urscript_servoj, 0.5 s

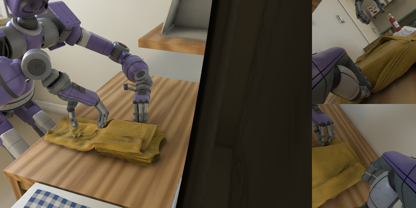R joints 101 65 -53 116 82 -72 10, 512 -208 163, 0 0 -100, 80 60 0, 56, tips 15 11 125, 21 82 125, 4 83 125, -12 83 122. L joints 80 48 -64 95 123 -28 -66, 551 47 22, 22 -53 -82, -31 76 -57, 0, tips 13 -41 125, 21 -50 126, 3 -49 126, -13 -47 122. Torso joints 325. Base. Camera 942 -727 592, -33 81 -49, 92 39 3
servoj([1.7605, 1.1331, -0.9315, 2.0197, 1.4279, -1.2578, 0.1814]) # right
rq_move(105) # right
set_thumb([0.015, 0.011, 0.125]) # right
set_index([0.021, 0.082, 0.125]) # right
set_middle([0.004, 0.083, 0.125]) # right
set_ring([-0.012, 0.083, 0.122]) # right
servoj([1.4002, 0.8349, -1.1176, 1.6578, 2.1460, -0.4844, -1.1585]) # left
rq_move(255) # left
set_thumb([0.013, -0.041, 0.125]) # left
set_index([0.021, -0.050, 0.126]) # left
set_middle([0.003, -0.049, 0.126]) # left
set_ring([-0.013, -0.047, 0.122]) # left
set_torso([0.325])
set_base([0.000, 0.000, 0.0000])

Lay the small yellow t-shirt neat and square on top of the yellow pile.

rq_move(104) # right
set_index([0.021, 0.083, 0.125]) # right
set_middle([0.004, 0.084, 0.125]) # right
set_ring([-0.012, 0.084, 0.122]) # right
servoj([1.5158, 0.8614, -1.1720, 1.6807, 2.0851, -0.5503, -1.0254]) # left
set_thumb([0.021, -0.079, 0.104]) # left
set_index([0.019, -0.027, 0.114]) # left
set_middle([0.005, -0.036, 0.119]) # left
set_ring([-0.013, -0.046, 0.122]) # left
set_base([0.000, 0.000, 0.0002])
